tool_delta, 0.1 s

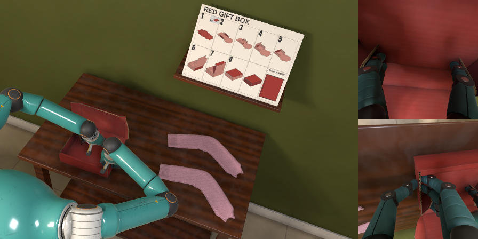R -115 1410 955, -6 96 28, -94 -14 31, 0, tips 0 -7 145, 12 7 146, -12 7 147. L -187 1436 1079, 12 92 38, -97 3 23, 126, tips 0 75 145, 12 -74 147, -12 -74 147. Base. Camera 1455, 10 74 66, 99 -13 0

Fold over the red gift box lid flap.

R499501500500500500500t500520489i500486493m500483491 L506502510498501501491t500494502i500511504m500501500 B500500500
